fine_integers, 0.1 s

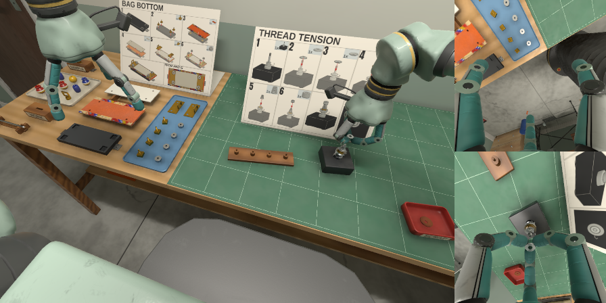R 571 -153 908, 0 0 -100, 70 -71 0, 11, tips 0 -13 132, 11 6 132, -12 6 132. L 360 379 1070, 0 0 -100, 0 -100 0, 142, tips 0 82 147, 71 -41 147, -71 -41 147. Base. Camera 99 26 1332, 60 20 -77, 32 -95 0
57120,-15334,90815,-29067,-11891,3,1069,0,-1345,13186,1144,650,13227,-1188,626,13174,36028,37870,107038,31396,10,-33,14210,0,8201,14657,7109,-4104,14653,-7109,-4104,14653,0,0,0

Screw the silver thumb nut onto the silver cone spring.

57147,-15272,90196,-29064,-11894,3,0,0,-937,12966,475,260,12815,-568,313,12777,36033,37857,107047,31399,9,-33,14210,0,8201,14657,7109,-4104,14653,-7109,-4104,14653,-6,-3,1
